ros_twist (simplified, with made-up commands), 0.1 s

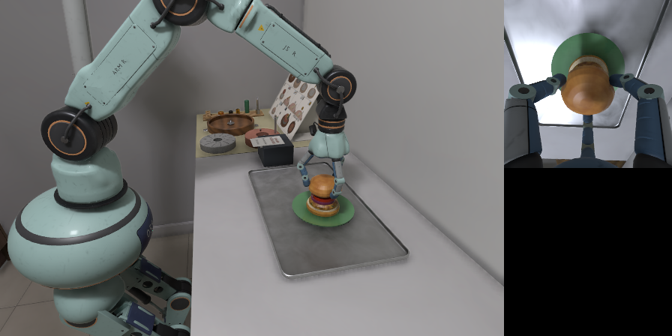R 542 -92 940, 0 1 -100, 90 -43 0, 74, tips 0 -45 147, 38 22 146, -39 23 147. Base. Camera 270 -672 1325, 13 87 -47, 99 -16 -4

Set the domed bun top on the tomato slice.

twist: {linear: {x: -0.001, y: 0.011, z: -0.030}, angular: {x: 0.00, y: 0.00, z: 0.00}}
gripper: {position: 0.072}
thumb: {thumb_x: 0.000, thumb_y: 0.000, thumb_z: 0.000}
index: {index_x: 0.000, index_y: 0.000, index_z: 0.000}
middle: {middle_x: 0.000, middle_y: 0.000, middle_z: 0.000}
cmd_vel: {linear: {x: 0.000, y: 0.000}, angular: {z: 0.00}}
